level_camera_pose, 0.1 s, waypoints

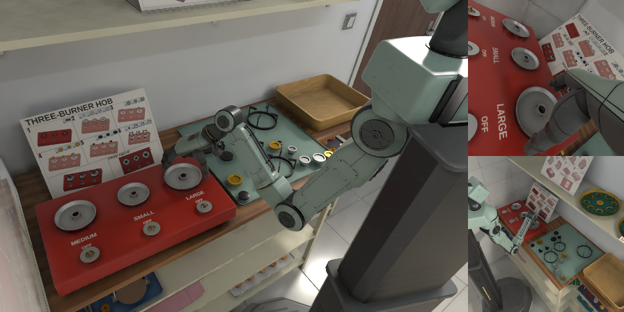R -89 793 825, 1 100 0, -99 1 17, 115, tips 22 -8 149, 30 142 142, 6 145 146, -13 51 70. Base. Camera 909, 6 65 76, 100 -9 0
R478698456501600500401501517115t500500500i500500500m500500500r500500500 B500500500

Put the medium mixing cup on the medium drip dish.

R489697461500600500404500530092t498513500i500472508m502470504r500497511 B500500501
